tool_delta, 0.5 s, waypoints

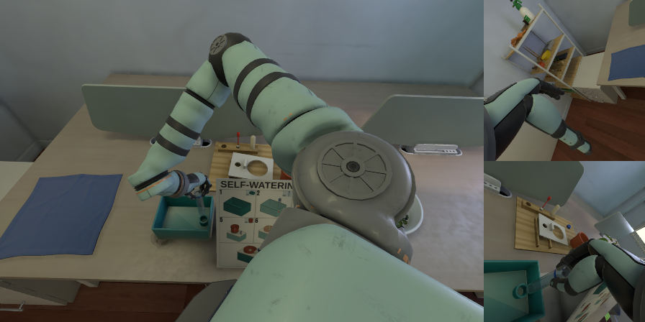R -114 545 348, 1 100 2, 73 -2 69, 14, tips 13 25 104, 18 51 105, 3 50 105. L -546 92 -186, 0 100 0, 80 0 -59, 81, tips 13 10 103, 18 -89 104, 3 -90 105. Base. Head -54 48. Camera 1485, 2 75 66, 100 -3 0

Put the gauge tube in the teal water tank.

R500499549499502499486t501519494i499487495m501493497 L500500500 B500500500 E501500
